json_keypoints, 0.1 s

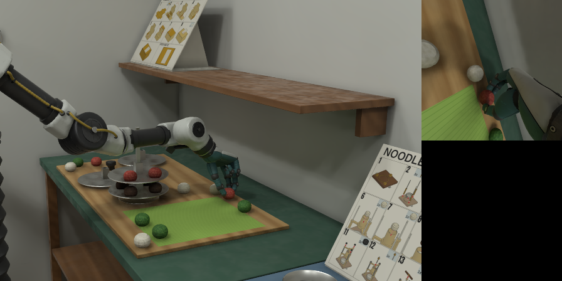R 591 -544 45, -4 -39 -92, 100 -9 0, 30, tips 15 24 125, 24 70 126, 6 68 125, -10 40 62, -21 39 56. Base. Camera -818 -1224 540, 86 45 -22, 47 -89 1
{"arm": {"points": [595.7, -497.4, 155.7, 566.5, -541.4, 45.1, 616.1, -545.9, 45.0], "thumb": [15.0, 24.1, 124.6], "index": [23.9, 69.5, 125.7], "middle": [6.4, 68.3, 125.1], "ring": [-9.8, 40.4, 62.3], "little": [-20.9, 39.1, 56.2]}, "base": [0.0, 0.0, 0.000]}

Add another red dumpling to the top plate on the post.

{"arm": {"points": [593.5, -491.1, 186.3, 570.4, -535.0, 75.7, 605.0, -539.1, 75.6], "thumb": [15.6, 29.8, 123.8], "index": [22.9, 65.5, 124.6], "middle": [6.3, 65.2, 124.2], "ring": [-9.8, 41.4, 60.3], "little": [-21.0, 40.1, 55.0]}, "base": [0.1, 0.0, 0.000]}
